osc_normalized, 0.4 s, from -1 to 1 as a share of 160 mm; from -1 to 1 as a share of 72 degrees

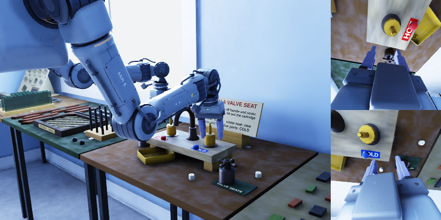R 581 -182 141, 15 2 -99, 32 -95 3, 54. L 647 145 147, 0 0 -100, -100 -5 0, 54. Base. Camera -304 -852 496, 68 70 -23, 71 -70 -4

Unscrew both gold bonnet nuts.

[0.181, 0.228, 0.060, 0.016, 0.051, -0.164, -0.15, 0.008, -0.217, 0.038, -0.003, -0.002, -0.223, -0.15, 0.000, 0.000, 0.000]
